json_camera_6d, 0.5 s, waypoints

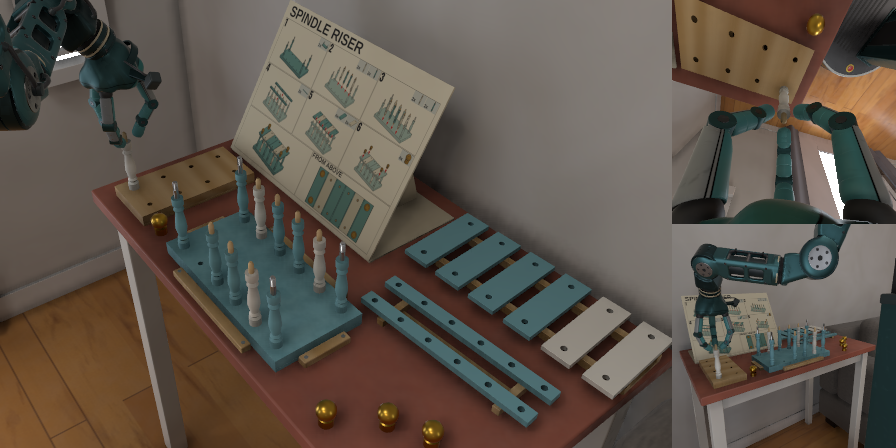R -353 -152 1201, -1 78 62, -89 28 -37, 27, tips 0 -22 152, 19 11 153, -19 11 153. Base. Camera 763, 1 -78 -62
{"arm": {"position": [-0.353, -0.152, 1.201], "rotation": [0.462, 0.554, -0.693, -0.887, 0.279, -0.369], "gripper": 0.027, "thumb": [0.000, -0.022, 0.152], "index": [0.019, 0.011, 0.153], "middle": [-0.019, 0.011, 0.153]}, "base": [0.000, 0.000, 0.000]}

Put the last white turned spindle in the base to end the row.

{"arm": {"position": [-0.353, -0.138, 1.213], "rotation": [0.459, 0.555, -0.694, -0.888, 0.277, -0.366], "gripper": 0.001, "thumb": [0.000, -0.012, 0.152], "index": [0.009, 0.005, 0.153], "middle": [-0.010, 0.005, 0.153]}, "base": [0.000, 0.000, 0.000]}
